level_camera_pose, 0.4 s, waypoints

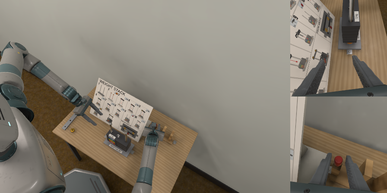R 184 1219 593, 20 64 74, 96 0 -26, 37. L -208 1183 605, 58 79 -22, -35 0 -94, 72. Base. Camera 2047, 8 83 56, 100 -9 0
R546805398520564574596500474037 L448796401558579478465500406072 B500500500

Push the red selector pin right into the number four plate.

R546805398520565573596500474010
